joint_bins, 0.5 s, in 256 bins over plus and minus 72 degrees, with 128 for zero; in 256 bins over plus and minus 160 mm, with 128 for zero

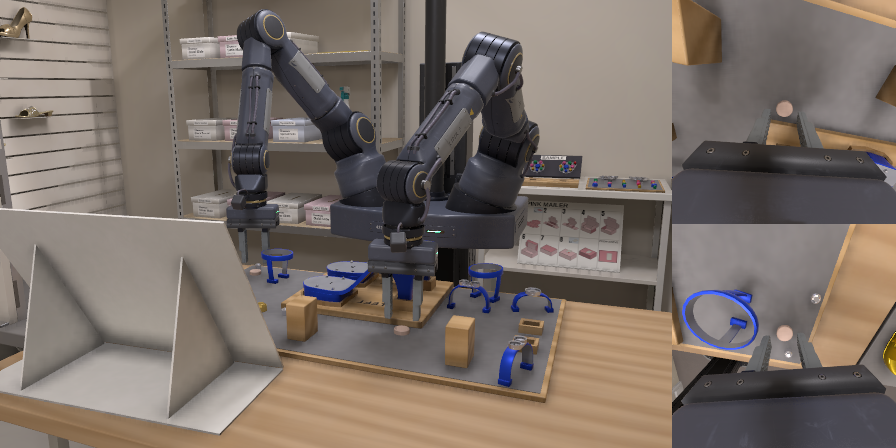R joints 16 33 -4 118 -39 27 -2, 377 -308 830, 0 0 -100, 30 -95 0, 37. L joints -10 63 -3 71 -22 52 30, 584 110 827, 0 -1 -100, 13 -99 1, 37. Torso joints 530. Base. Camera 1524 409 1199, -89 -40 -22, -40 91 -2

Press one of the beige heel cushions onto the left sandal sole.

128 128 128 128 128 128 128 86 128 133 127 126 127 126 129 86 128 128 128 128
